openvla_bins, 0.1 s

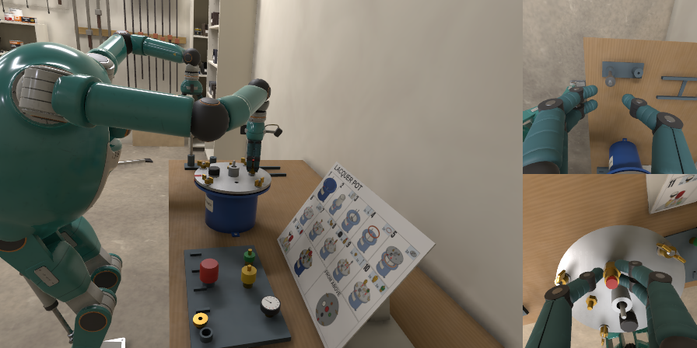R -28 -28 1057, -8 93 37, 1 37 -93, 16, tips 0 -17 145, 12 15 147, -12 16 146. L -304 -259 1429, -9 93 37, 97 -1 26, 34, tips 0 26 145, 12 -25 147, -12 -25 146. Base. Camera 561, 9 -93 -37

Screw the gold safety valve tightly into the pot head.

128 128 127 124 167 143 3 128 128 128 128 128 128 128 128 128 128 128 128 128 128 128 69 128 128 128 128 128 128 128 128 128 128 128 128
